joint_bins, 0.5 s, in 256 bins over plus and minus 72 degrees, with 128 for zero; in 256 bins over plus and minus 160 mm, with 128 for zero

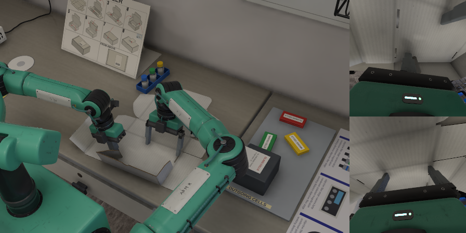R joints 94 7 -102 74 -66 91 -125, 568 35 17, -34 -5 -94, 16 -99 0, 110. L joints 89 51 -93 125 -87 75 -98, 449 149 26, -4 -24 -97, 15 -96 23, 0. Torso joints 475. Base. Camera -154 -634 1177, 53 45 -72, 60 -80 -5

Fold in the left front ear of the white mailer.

128 128 128 128 128 128 128 255 128 134 129 129 126 129 124 34 128 128 128 128
